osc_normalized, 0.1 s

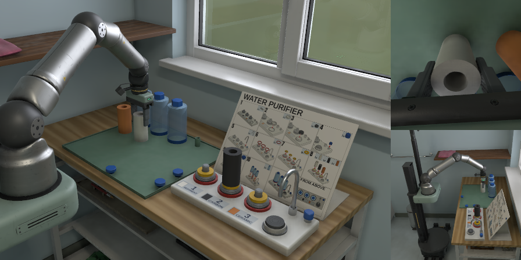R 631 276 90, 0 0 -100, -1 100 0, 55. Base. Camera -341 -938 765, 66 62 -42, 69 -72 2

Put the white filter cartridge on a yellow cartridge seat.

[-0.008, -0.027, 0.050, 0.000, 0.000, 0.000, 0.08, 0.000, 0.000, 0.000]
